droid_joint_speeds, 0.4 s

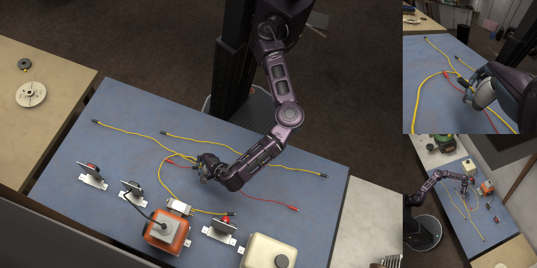R joints 87 32 106 68 -139 -80 142, 173 -609 90, -31 -36 -88, -75 66 0, 0, tips 14 30 90, 16 46 91, 6 37 56, -8 35 49, -18 35 44. Torso joints 635. Base. Camera 416 -892 1197, -27 32 -91, 74 67 2

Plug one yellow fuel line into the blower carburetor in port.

[0.00, -0.02, -0.01, 0.02, 0.00, 0.00, 0.01, 1.00, 0.000, 0.000, 0.000, 0.000, 0.000, 0.000, 0.000, 0.000, 0.000, 0.000, 0.000, 0.000, 0.000, 0.000, 0.000, 0.000, -0.003, -0.003, -0.004]
